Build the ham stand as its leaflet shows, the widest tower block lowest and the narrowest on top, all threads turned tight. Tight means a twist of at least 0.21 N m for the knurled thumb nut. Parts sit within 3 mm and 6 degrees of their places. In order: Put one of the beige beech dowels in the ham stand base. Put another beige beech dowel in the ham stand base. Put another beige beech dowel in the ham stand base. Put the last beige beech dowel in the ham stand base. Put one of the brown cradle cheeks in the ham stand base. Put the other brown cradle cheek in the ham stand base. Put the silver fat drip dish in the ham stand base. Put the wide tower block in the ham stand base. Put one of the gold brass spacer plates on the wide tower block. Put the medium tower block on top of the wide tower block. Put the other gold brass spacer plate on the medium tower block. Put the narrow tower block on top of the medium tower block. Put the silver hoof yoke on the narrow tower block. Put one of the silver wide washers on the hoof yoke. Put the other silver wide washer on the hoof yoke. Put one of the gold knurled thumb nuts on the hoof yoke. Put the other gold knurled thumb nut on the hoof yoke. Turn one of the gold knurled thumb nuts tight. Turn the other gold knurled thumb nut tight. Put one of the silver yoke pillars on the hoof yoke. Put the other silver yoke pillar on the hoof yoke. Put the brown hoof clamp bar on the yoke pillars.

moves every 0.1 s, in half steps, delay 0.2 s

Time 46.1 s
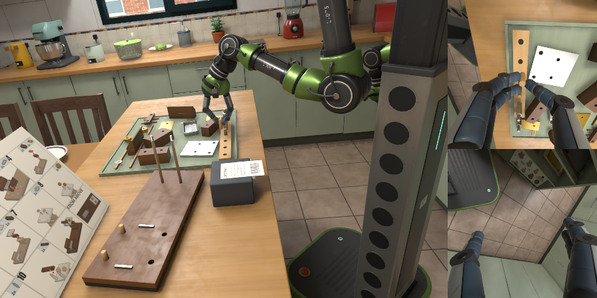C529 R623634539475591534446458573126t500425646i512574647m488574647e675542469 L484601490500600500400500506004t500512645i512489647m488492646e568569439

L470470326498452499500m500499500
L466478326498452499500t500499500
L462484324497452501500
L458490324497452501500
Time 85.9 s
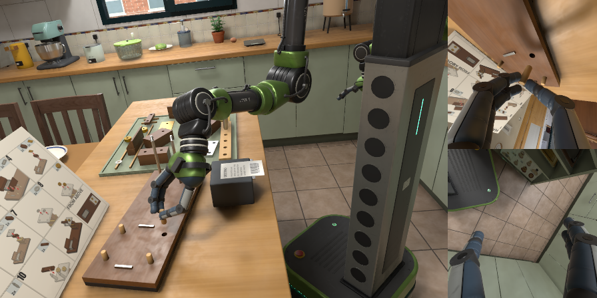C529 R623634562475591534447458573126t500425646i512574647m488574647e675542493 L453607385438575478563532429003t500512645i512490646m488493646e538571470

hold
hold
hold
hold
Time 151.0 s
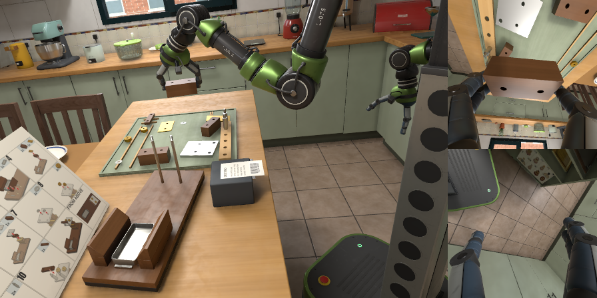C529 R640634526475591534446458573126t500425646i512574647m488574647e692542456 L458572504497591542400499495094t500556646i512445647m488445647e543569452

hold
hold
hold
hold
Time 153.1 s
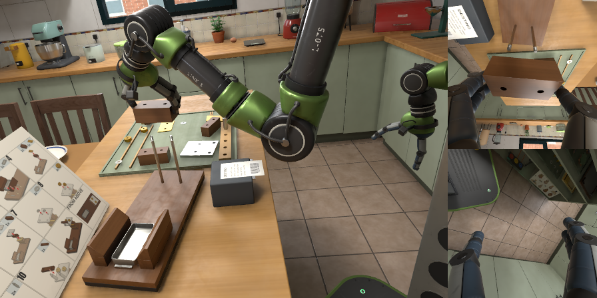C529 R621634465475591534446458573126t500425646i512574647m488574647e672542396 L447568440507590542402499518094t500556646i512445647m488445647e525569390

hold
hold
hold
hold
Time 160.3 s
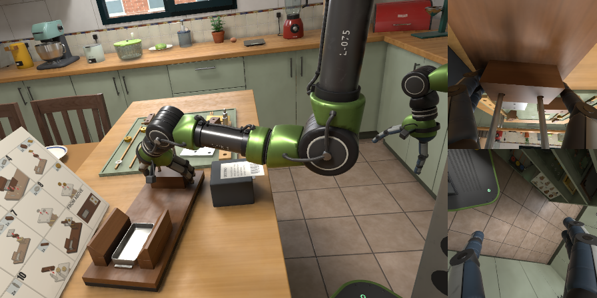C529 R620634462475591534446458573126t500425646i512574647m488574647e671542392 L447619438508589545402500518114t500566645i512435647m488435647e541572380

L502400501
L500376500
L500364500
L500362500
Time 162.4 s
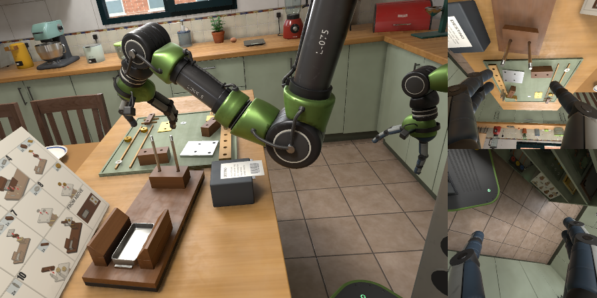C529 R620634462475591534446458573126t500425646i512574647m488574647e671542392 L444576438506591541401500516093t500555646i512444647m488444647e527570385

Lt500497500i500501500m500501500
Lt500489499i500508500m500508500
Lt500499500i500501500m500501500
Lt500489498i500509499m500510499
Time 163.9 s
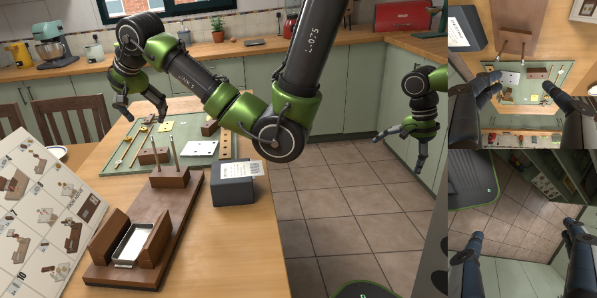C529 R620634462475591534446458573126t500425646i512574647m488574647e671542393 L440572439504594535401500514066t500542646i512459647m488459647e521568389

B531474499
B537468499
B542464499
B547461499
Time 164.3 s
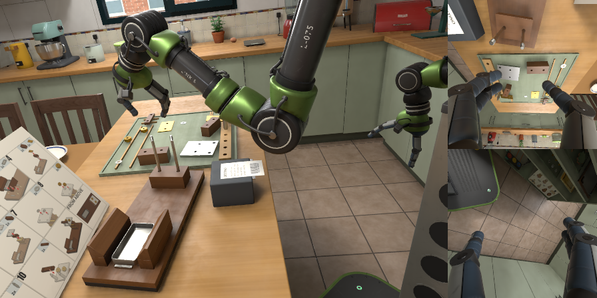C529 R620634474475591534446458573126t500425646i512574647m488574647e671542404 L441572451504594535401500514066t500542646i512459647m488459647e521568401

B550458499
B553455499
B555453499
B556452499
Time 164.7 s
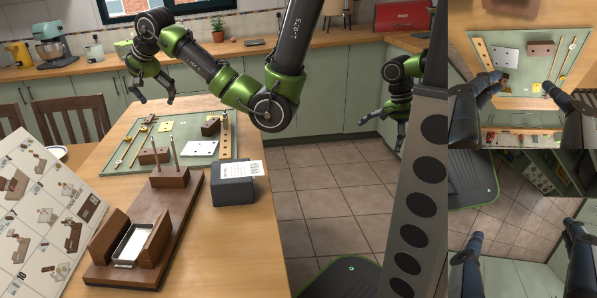C529 R620634495475591534447458573126t500425646i512574647m488574647e672542429 L441572472504594535401500514066t500542646i512459647m488459647e521568426

B556452498
B555453498
B553455499
B550458499
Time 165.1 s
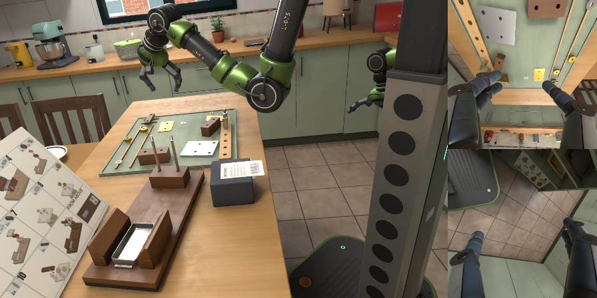C529 R621634525475591534447458574126t500425646i512574647m488574647e673542459 L442573503505594535401500514066t500542646i512459647m488459647e522568456

B547461499
B542465499
B537469499
B531474499
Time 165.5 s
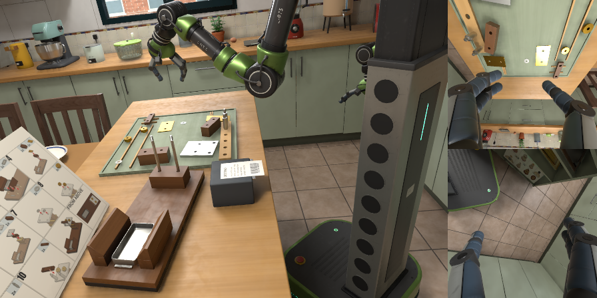C529 R623634557476591534447458574126t500425646i512574647m488574647e673542486 L443572535505594534401500515066t500542646i512459647m488459647e523568484

B524479499
B517485500
B510491500
hold
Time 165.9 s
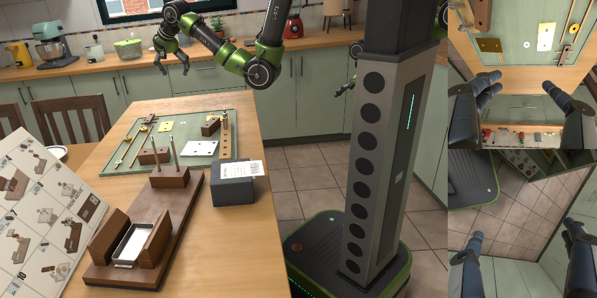C529 R623634574476591534447458574126t500425646i512574647m488574647e674542503 L444573553505594534401500515066t500542646i512459647m488459647e524568501

hold
hold
hold
hold
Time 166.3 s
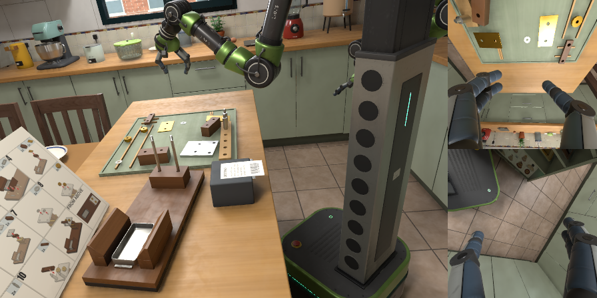C529 R624634577476591534447458574126t500425646i512574647m488574647e674542506 L444572556505594534401500515066t500542646i512459647m488459647e524568505

hold
hold
hold
hold
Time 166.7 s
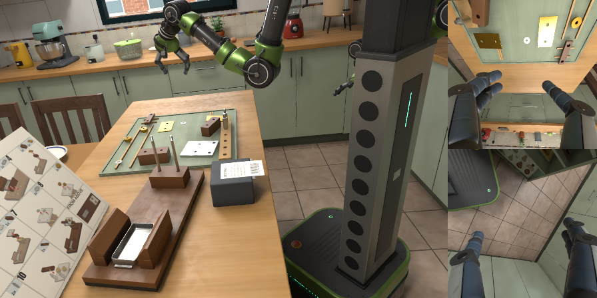C529 R623634577476591534447458574126t500425646i512574647m488574647e674542507 L444572556505594535401500515066t500542646i512459647m488459647e524568505

L486502497493496501500
L466510496483492502500
L441530496470486502500
L424556494460484503500
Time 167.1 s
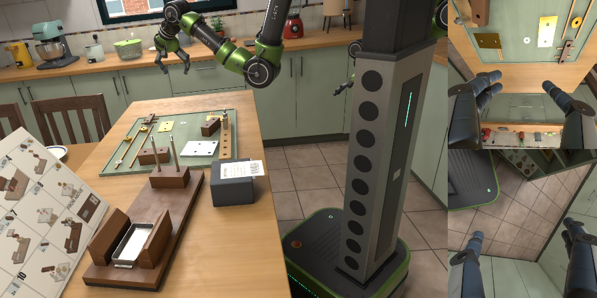C529 R623634577476591534447458574126t500425646i512574647m488574647e674542507 L444572556505594534401500515066t500542646i512459647m488459647e523568505

L420586494458482503500
L424614494461484502500
L440636493467486503500
L454646493476490503500
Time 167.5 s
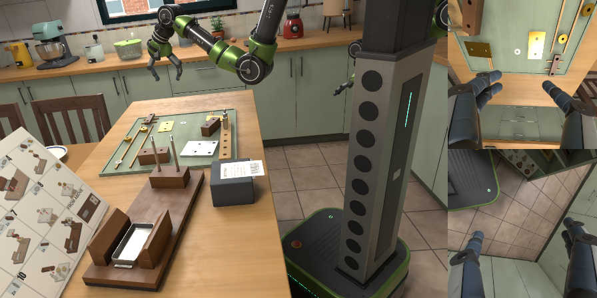C529 R623634577476591534447458574126t500425646i512574647m488574647e674542507 L433579555502598518400501507066t500542646i512459647m488459647e517566509

L471646496483492502500
L481634497
L492610498495498502500
L498584499
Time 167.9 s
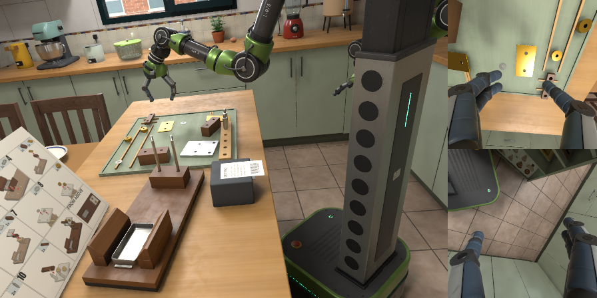C529 R623634577476591534447458574126t500425646i512574647m488574647e674542507 L425600554501600503400501501066t500542646i512458647m488459647e515565512

L501552498
hold
hold
hold
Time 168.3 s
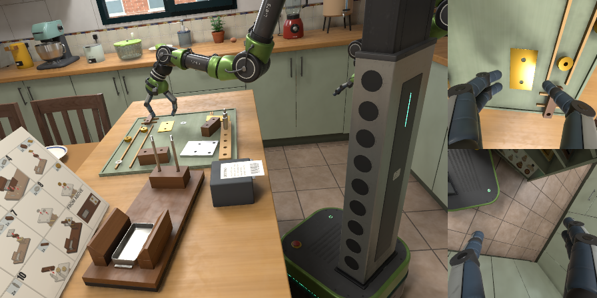C529 R623634577476591534447458574126t500425646i512574647m488574647e674542507 L423614554501600500400501500066t500542646i512458647m488459647e516565512

hold
hold
L503512499
L502526501499498502500
L504540502
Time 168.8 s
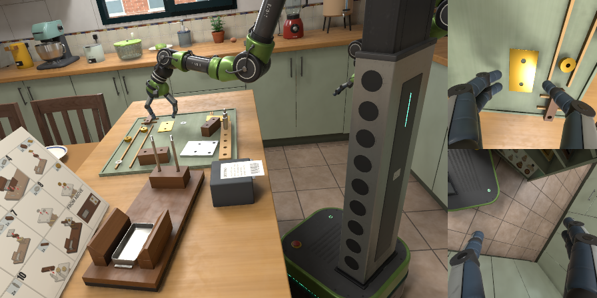C529 R623634577476591534447458574126t500425646i512574647m488574647e674542507 L423617554500600500400500500066t500542646i512458647m488459647e516565512

L504546502
L504544502
L503536499
L503524499
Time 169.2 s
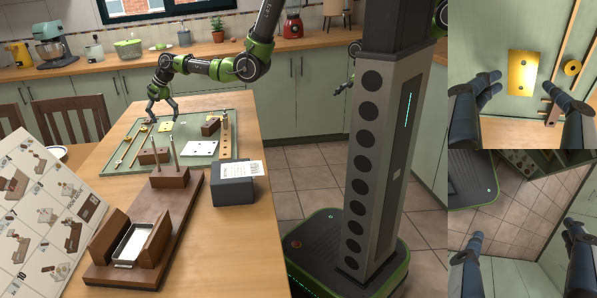C529 R623634577476591534447458574126t500425646i512574647m488574647e674542507 L423622554500600500400500499066t500542646i512458647m488459647e516565512

L503512499500500500500
hold
hold
hold
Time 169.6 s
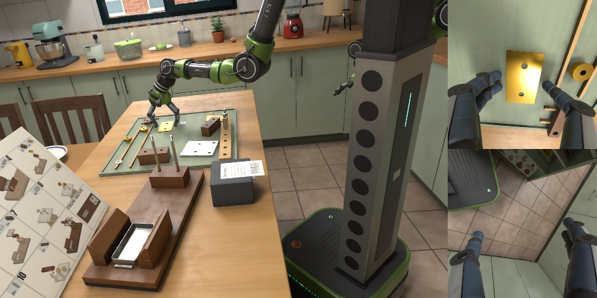C529 R623634577476591534447458574126t500425646i512574647m488574647e674542507 L423626554500600500400500499066t500542646i512458647m488459647e516565512

Lt500495500i500505500m500505500
hold
Lt500495500i500505500
Lt500495500i500505500m500505500
Lt500495500i500505500m500505500
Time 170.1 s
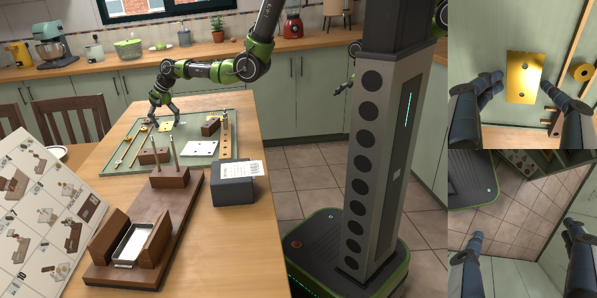C529 R623634577476591534447458574126t500425646i512574647m488574647e674542507 L424627554500600500400500499059t500538646i512462647m488462647e516565512

Lt500495500i500505500m500505500
Lt500500499i500505500m500505500
Lt500501500i500505500m500505500
Li500500499m500505500
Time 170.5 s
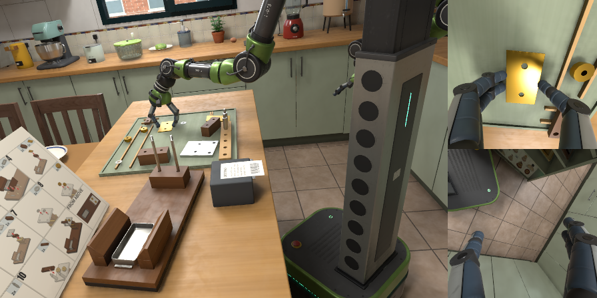C529 R623634577476591534447458574126t500425646i512574647m488574647e674542507 L424627554500600500400500499051t500534646i512467647m488466647e516565512

L500500500i500499500m500501500
Lt500494499i500504499m500503499
Lt500493499
Lm500504499
Lt500495499i500505499m500505499
Lt500496499i500506499m500506499
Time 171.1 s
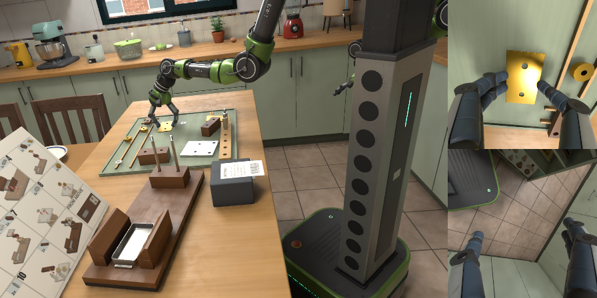C529 R623634577476591534447458574126t500425646i512574647m488574647e674542507 L424626554500600500400500499045t500532645i512469646m488469646e516565512

Lt500495499i500506499m500506499
Lt500495500i500506500m500506500
Lt500494499
Lt500493499i500507499m500506499
L501498498t500492498i500508499m500507499
L501492498m500508499
L501482498t500491497i500509498m500508498
L500474500t500490497i500510498m500509498
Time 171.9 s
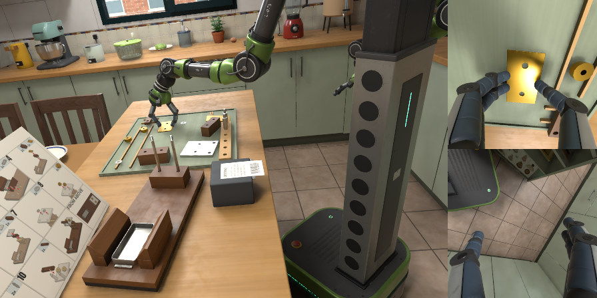C529 R624634577476591534447458574126t500425646i512574647m488574647e674542507 L424626554500600500400500499039t500529645i512472646m488472646e516565512

L501458498
L503438495500498500500
L508412481500494500500
L511386463500488500500
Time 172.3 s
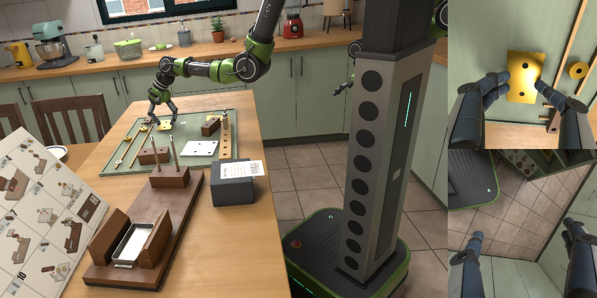C529 R623634577476591534447458574126t500425646i512574647m488574647e674542507 L423623554500600500400500499039t500529645i512472647m488472647e516565512

L517372439500478500500
L521368414500470500500
L527376390500462500500
L532390372500456500500
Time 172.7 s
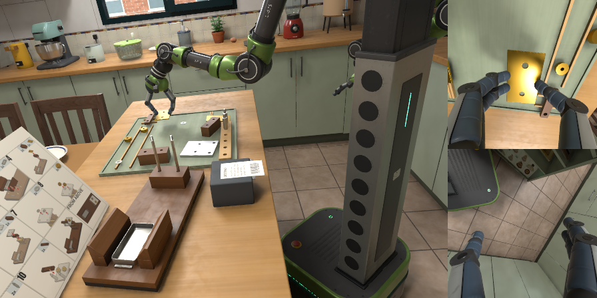C529 R623634577476591534447458574126t500425646i512574647m488574647e674542507 L424611551500600500400500496039t500529645i512472647m488472647e517566510

L535404358498452499500
L537418350498448499500
L538430343498446499500
L540440340500444500500
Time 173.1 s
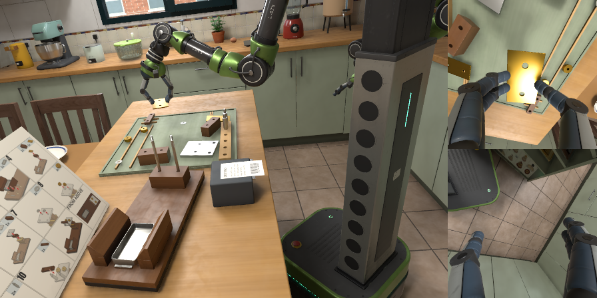C529 R623634577476591534447458574126t500425646i512574647m488574647e674542507 L428592532499600500404499474039t500529645i512472647m488472647e520567506

L539448337500444500500
L540454335498444499500
L541462334498442499500
L542468332498442499500
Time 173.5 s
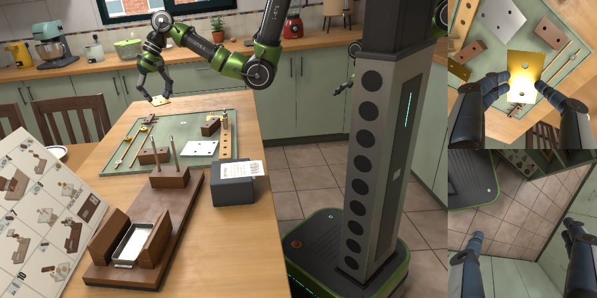C529 R623634577476591534447458574126t500425646i512574647m488574647e674542507 L432583512499600500413499451039t500529645i512472647m488472647e522568500

L540474331498442499500
L541480329498442499500
L541486329498440499500
L541490329500440500500
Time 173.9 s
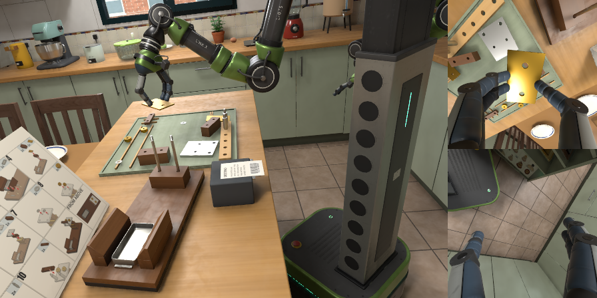C529 R623634577476591534447458574126t500425646i512574647m488574647e674542507 L438577484499600500434500425039t500529645i512472647m488472647e522569495

L540496335500442500500
L538504343498446499500
L533512366498454499500
L526518396498464499500
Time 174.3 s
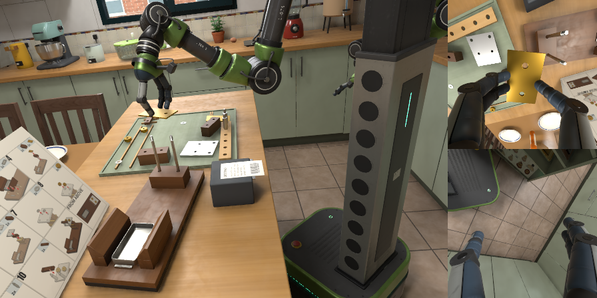C529 R623634577476591534447458574126t500425646i512574647m488574647e674542507 L444575458499600501459500409039t500529645i512472647m488472646e521568489

L518518432497476501500
hold
L506504485
hold
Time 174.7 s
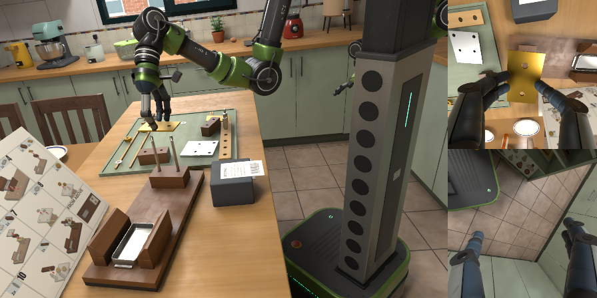C529 R623634577476591534447458574126t500425646i512574647m488574647e674542507 L447578441500600501478501402039t500529645i512472647m488472646e520567484

hold
hold
hold
hold
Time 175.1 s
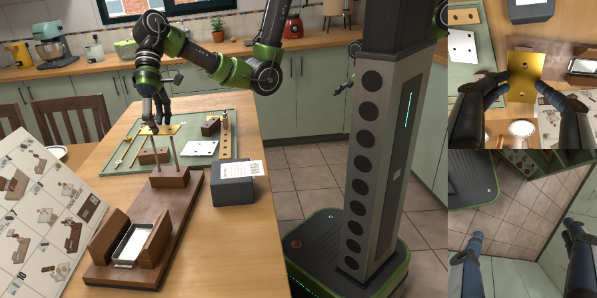C529 R623634577476591534447458574126t500425646i512574647m488574647e674542507 L448579438499600500482500402039t500529645i512472647m488472647e520567483

hold
L503496504
L504496505
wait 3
L499506502503500499500
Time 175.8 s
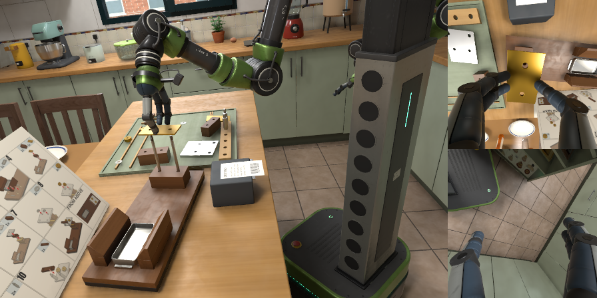C529 R623634577476591534447458574126t500425646i512574647m488574647e674542507 L448579438499600500482499402039t500529645i512472647m488472647e520567483

L497514501505500498500
L497520501
L499522502504500497500
L502522501
L502520501
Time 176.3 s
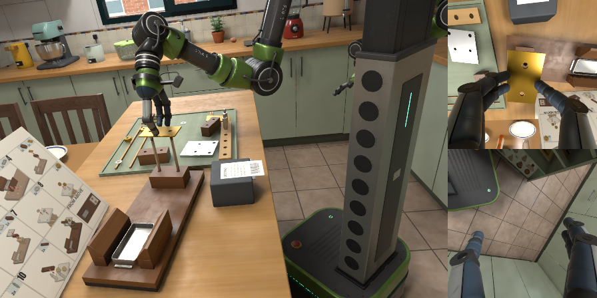C529 R623634577476591534447458574126t500425646i512574647m488574647e674542507 L448581439500600502482502402039t500529645i512472647m488472647e520567483

hold
hold
hold
hold
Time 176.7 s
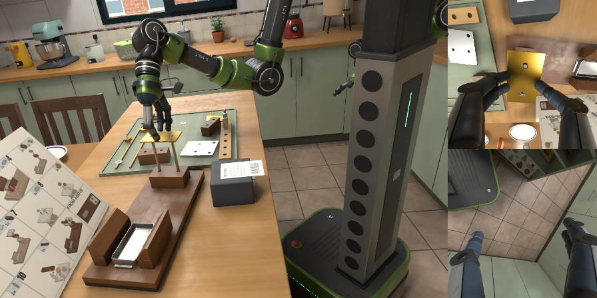C529 R623634577476591534447458574126t500425646i512574647m488574647e674542507 L448584438501600502482502402039t500529645i512472647m488472646e521568483

L501514503
L502532501499500497500
L502562501
L504584502
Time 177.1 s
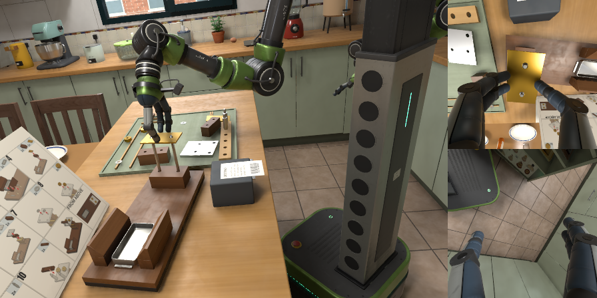C529 R623634577476591534447458574126t500425646i512574647m488574647e674542507 L447585438501600502482502402039t500529645i512472647m488472647e521568483

L504598502
L504598502
L504582502
L504564502
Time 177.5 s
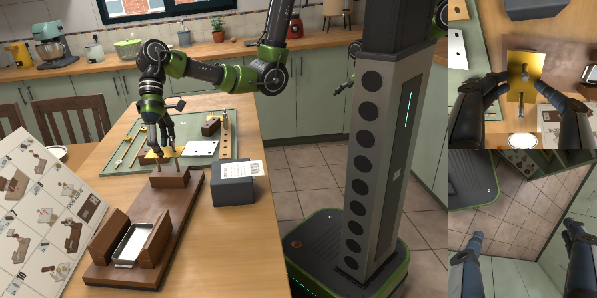C529 R623634577476591534447458574126t500425646i512574647m488574647e674542507 L447598438503600502482503402039t500529645i512472647m488472646e525569485

L502544501
L502532501
L502520501
hold
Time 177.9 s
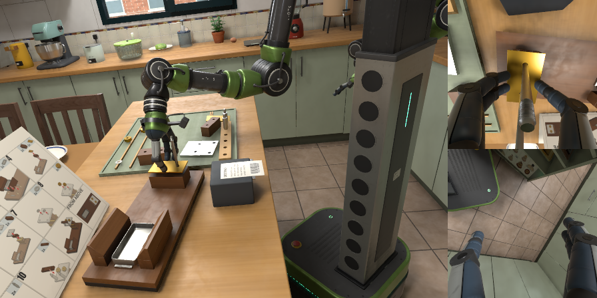C529 R623634577476591534447458574126t500425646i512574647m488574647e674542507 L448607438502600502482503402039t500529645i512472647m488472646e528570486

hold
hold
hold
hold
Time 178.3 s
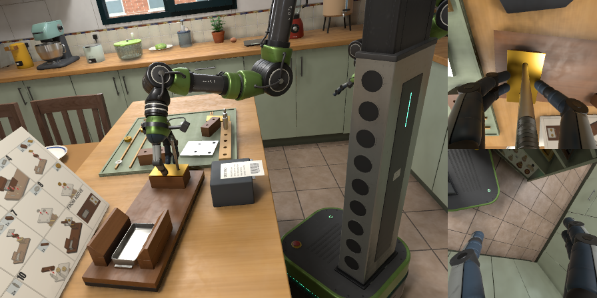C529 R623634577476591534447458574126t500425646i512574647m488574647e674542507 L448610438502600502482502402039t500529645i512472647m488472646e528570486

Lt500495499i500504499m500503499
Lt500506501i500494500m500494500
Lt500513501i500487500m500487500
Lt500515501i500486500m500486500
Lt500510500
L501498503t500504500m500496500
L501494503
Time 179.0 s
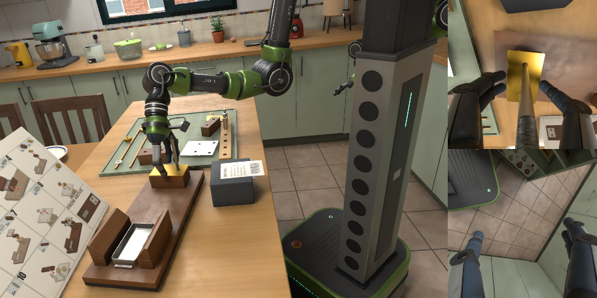C529 R623634577476591534447458574126t500425646i512574647m488574647e674542507 L448610438502600502482502402059t500539646i512463647m488463647e528570486

L501478503
L502456501
L502422501
L502392501
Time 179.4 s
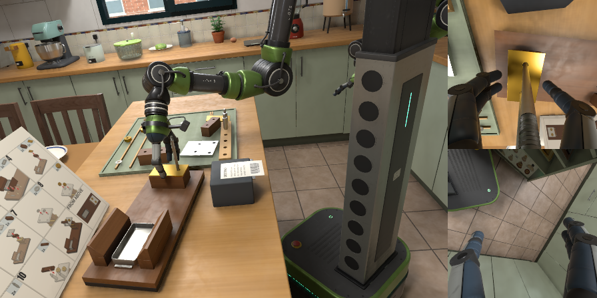C529 R623634577476591534447458574126t500425646i512574647m488574647e674542507 L448609439502600502482502402067t500543646i512458647m488459647e528570486

L502368501
L500358504500498500500
L491366522500496500500
L478388545500494500500
